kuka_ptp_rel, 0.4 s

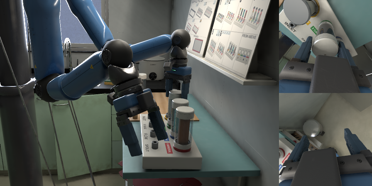R joints 42 -5 127 -1 -94 1, 377 -486 202, 34 -32 -88, -68 -73 0, 94. L joints -32 32 78 0 -110 73, 531 -69 189, 0 0 -100, 65 -76 0, 67. Torso joints 824. Base. Camera 310 -1028 486, 7 96 -28, 100 -7 2

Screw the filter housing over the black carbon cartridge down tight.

L: PTP_REL {A1 -0.05, A2 -0.08, A3 0.09, A4 -0.16, A5 0.19, A6 42.12}
